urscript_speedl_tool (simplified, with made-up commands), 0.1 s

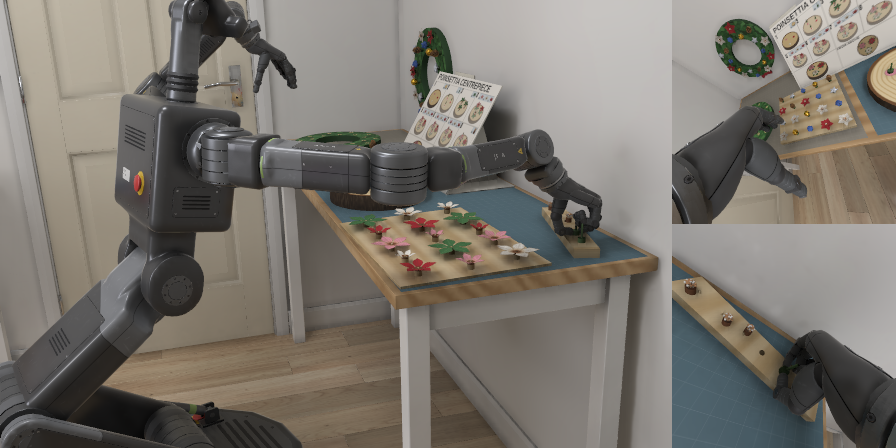R 460 487 1364, 5 100 1, 99 -5 16, 3, tips 18 33 105, 18 59 107, 7 44 71, -10 40 63, -21 40 56. L -184 236 2039, 0 100 0, -85 0 -52, 96, tips 15 12 123, 21 -106 124, 4 -106 125, -13 -107 122, -28 -104 102. Base. Camera 501, -2 30 95, 100 5 0

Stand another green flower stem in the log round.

right: speedl(in_tool([0.000, 0.002, -0.030, 0.00, 0.00, 0.00]), a=5)
right: rq_move(254)
right: set_thumb([0.000, 0.000, 0.000])
right: set_index([0.000, 0.000, 0.000])
right: set_middle([0.000, 0.000, 0.000])
right: set_ring([0.000, 0.000, 0.000])
right: set_little([0.000, 0.000, 0.000])
left: speedl(in_tool([0.000, 0.000, 0.000, 0.00, 0.00, 0.00]), a=5)
left: rq_move(0)
left: set_thumb([0.000, 0.000, 0.000])
left: set_index([0.000, 0.000, 0.000])
left: set_middle([0.000, 0.000, 0.000])
left: set_ring([0.000, 0.000, 0.000])
left: set_little([0.000, 0.000, 0.000])
set_base([0.000, 0.000, 0.00])
